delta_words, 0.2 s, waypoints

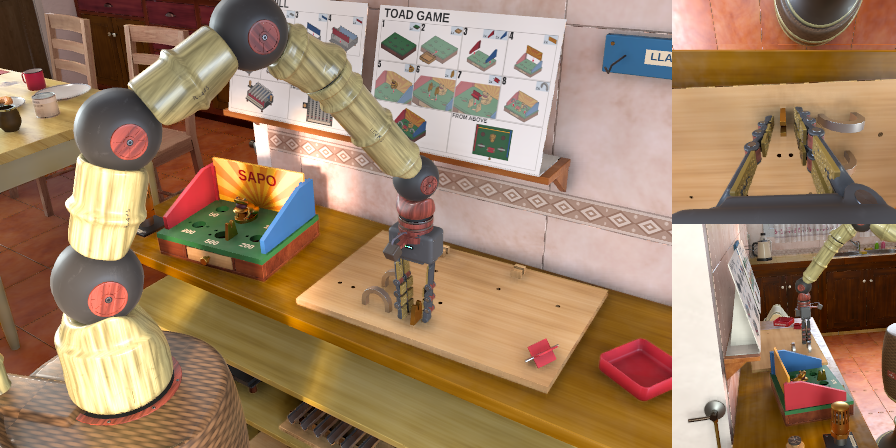R 112 785 1144, 0 100 0, -82 0 57, 33. Base. Camera 829, -3 46 89, 100 6 0

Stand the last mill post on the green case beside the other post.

R right 0 tipaway 0 close 33 B500500500
